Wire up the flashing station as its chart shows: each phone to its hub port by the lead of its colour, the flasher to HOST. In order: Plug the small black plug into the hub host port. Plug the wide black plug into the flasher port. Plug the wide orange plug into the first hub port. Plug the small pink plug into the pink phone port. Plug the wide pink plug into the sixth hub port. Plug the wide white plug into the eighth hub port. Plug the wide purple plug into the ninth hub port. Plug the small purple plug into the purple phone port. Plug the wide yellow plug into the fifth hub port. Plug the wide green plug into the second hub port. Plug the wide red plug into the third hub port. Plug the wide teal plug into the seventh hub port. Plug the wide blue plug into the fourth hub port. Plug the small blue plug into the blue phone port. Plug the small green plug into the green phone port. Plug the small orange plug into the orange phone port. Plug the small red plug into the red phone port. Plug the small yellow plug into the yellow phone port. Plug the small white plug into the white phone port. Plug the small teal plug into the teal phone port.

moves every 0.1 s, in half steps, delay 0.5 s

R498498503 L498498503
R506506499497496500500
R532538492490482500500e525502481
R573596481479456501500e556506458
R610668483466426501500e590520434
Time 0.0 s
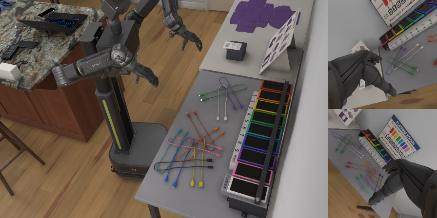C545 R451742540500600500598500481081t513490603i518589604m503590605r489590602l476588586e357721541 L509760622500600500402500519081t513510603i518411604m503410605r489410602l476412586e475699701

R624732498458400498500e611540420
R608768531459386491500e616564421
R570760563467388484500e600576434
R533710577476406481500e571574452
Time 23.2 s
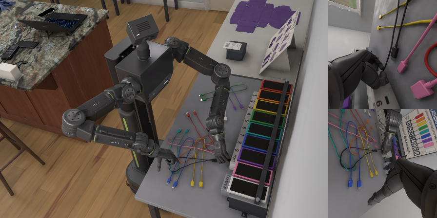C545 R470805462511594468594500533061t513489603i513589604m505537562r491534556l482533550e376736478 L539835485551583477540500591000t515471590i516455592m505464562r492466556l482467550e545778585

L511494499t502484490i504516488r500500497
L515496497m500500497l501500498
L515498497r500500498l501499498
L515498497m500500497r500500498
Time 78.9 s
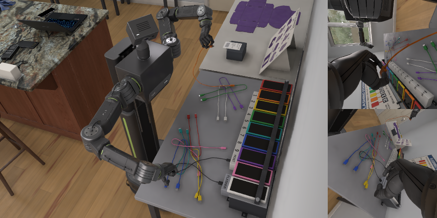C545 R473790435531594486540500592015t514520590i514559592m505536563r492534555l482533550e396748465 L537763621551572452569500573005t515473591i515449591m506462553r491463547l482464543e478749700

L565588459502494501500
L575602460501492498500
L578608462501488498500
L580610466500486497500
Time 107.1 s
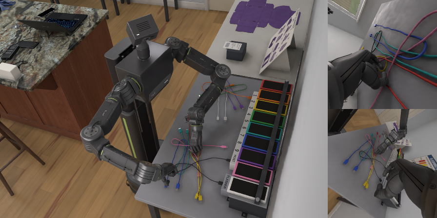C545 R473791435531594486540500592015t514520590i514559592m505536563r492534555l482533550e396748465 L505840508523597489540500592004t515473591i515449592m505464562r492466555l482467550e546787595

Li499497502
hold
hold
hold
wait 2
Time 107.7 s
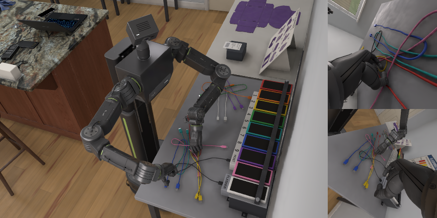C545 R473791435531594486540500592015t514520590i514559592m505536563r492534555l482533550e396748465 L505840508523597489540500592004t515473590i515449591m505464562r492466555l482467550e546787595

hold
hold
hold
Lt500500501
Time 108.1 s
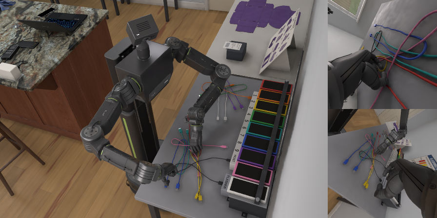C545 R473791435531594486540500592015t514520590i514559592m505536563r492534555l482533550e396748465 L505840508523597489540501592004t515473590i515449591m505464562r492466555l482467550e546787595

hold
hold
Li499496502
hold
hold
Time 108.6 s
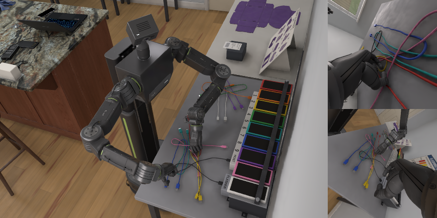C545 R473791435531594486540500592015t514520590i514559592m505536563r492534555l482533550e396748465 L505840508523597489540500592004t515473590i515449591m505464562r492466555l482467550e546787595

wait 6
Lt499501500i499497503
hold
hold
hold
L500506503
hold
hold
L500504503497500500500t501500500
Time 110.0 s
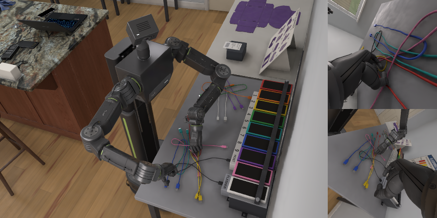C545 R473791435531594486540500592015t514520590i514559592m505536563r492534555l482533550e396748465 L505840508523597489540500592004t514473590i515449592m505464562r492466555l482467550e546787595

L502502501496500502500
L503502502494500501500
L503502502493500502500
Lt500499499i499496502
L500504503495500503500
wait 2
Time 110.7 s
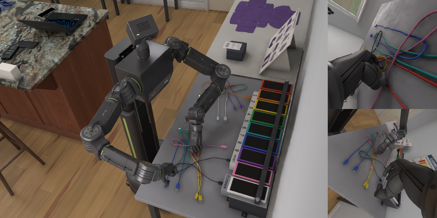C545 R473791435531594486540500592015t514520590i514559592m505536563r492534555l482533550e396748465 L505840508523597488540502592004t515473590i515449592m505464562r492466555l482467550e546787596

hold
Li499498501
hold
hold
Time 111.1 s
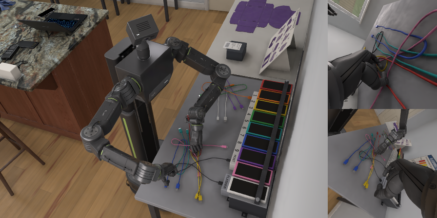C545 R473790435531594486540500592015t514520590i514559592m505536563r492534555l482533550e396748465 L506840508522596485540506591004t515472590i515448592m505464562r492466555l482467550e546788598

Lt500500501
hold
hold
hold
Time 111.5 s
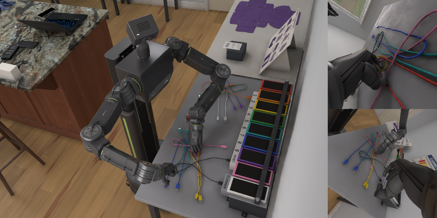C545 R474791435531594486540500592015t514520590i514559592m505536563r492534555l482533550e396748465 L506840507521596484540506591004t515472589i515448592m505464562r492466555l482467550e546789598

Li500499501
Lt500499501i500501501
L500498503t500496500i501505500
hold
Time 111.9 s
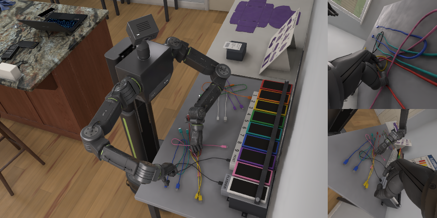C545 R474791435531594486540500592015t514520590i514559592m505536563r492534555l482533550e396748465 L506840507521596484540506591004t515472590i515448592m505464562r492466555l482467550e546789598

L500500503t500496500i501506499
Li500505500
Lt500506500i499494500
Lt500509500i499490500
L500502503497500500500t500510500i498489499
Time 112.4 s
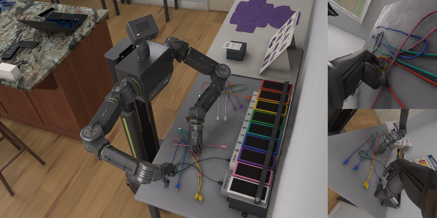C545 R473791435531594486540500592015t514520590i514559592m505536563r492534555l482533550e396748465 L506840507521596484540506591000t515470590i515451592m505464562r492466555l482467550e546788598

Li499496500
L501500506497500500500t500506501
L501500506497500500500t501497499i501506498m500500499
Lt501487496i502513494m500500498r500500498l500500498
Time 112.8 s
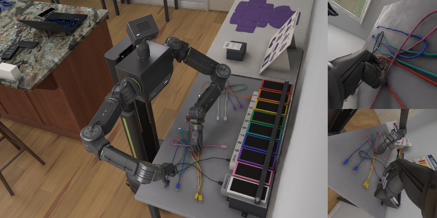C545 R473791435531594486540500592015t514520590i514559592m505536563r492534555l482533550e396748465 L506840507521596484540506591003t515472590i515449592m506464562r492466555l482467550e546788598

L500500503t503480491i504518489m500500497
Lt500502502i499496502m500500499r500500499l500500499
Lm500500502r500500502l500500501
Lm500500502r500500502
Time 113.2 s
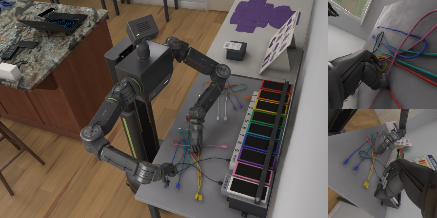C545 R473791435531594486540500592015t514520590i514559592m505536563r492534555l482533550e396748465 L506840508521596483540507591010t514477590i515445591m506464562r492466555l482467550e546789599

Lt499507503
Lt500505502m500500501l500500501
Lt500497501i500505501
hold
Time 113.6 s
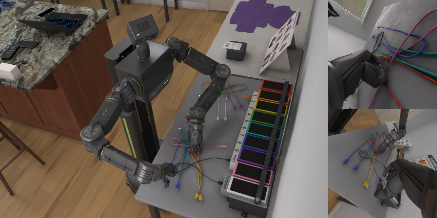C545 R474791435531594486540500592015t514520590i514559592m505536563r492534555l482533550e396748465 L506840508521596483540508591001t515470588i515450590m506464561r492466554l482467548e546789599

Li501505500
Li501506500
Li501506500
Lt501498500
